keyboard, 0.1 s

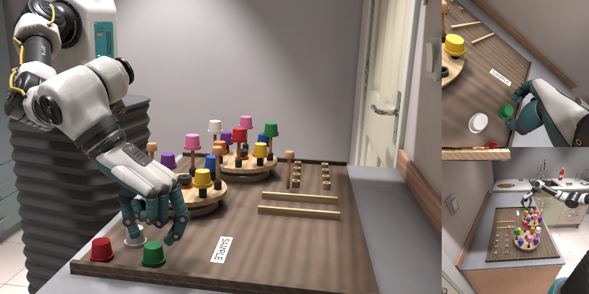R -98 291 592, 0 100 0, 98 0 -20, 40, tips 15 19 124, 23 74 125, 6 74 126, -10 41 66, -22 39 60. Base. Camera 350, 0 26 96, 100 0 0

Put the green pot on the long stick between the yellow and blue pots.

> d1 f6
